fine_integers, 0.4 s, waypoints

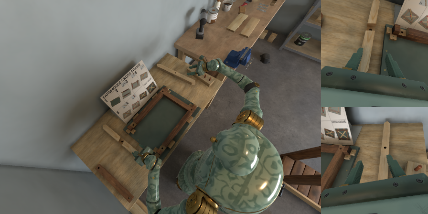R 578 -497 1000, 77 28 -57, 34 -94 0, 60. L 512 225 951, 77 0 -64, 0 -100 0, 57. Base. Camera 247 232 1912, 31 -32 -89, -79 -62 -5
57799,-49693,99978,-26097,-4647,-13693,5974,51192,22454,95117,28426,-16,13277,5657,0,0,0

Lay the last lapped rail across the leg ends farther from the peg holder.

57787,-49530,100076,-26103,-4658,-13698,5974,50451,36263,92946,28462,125,13285,5657,0,0,0
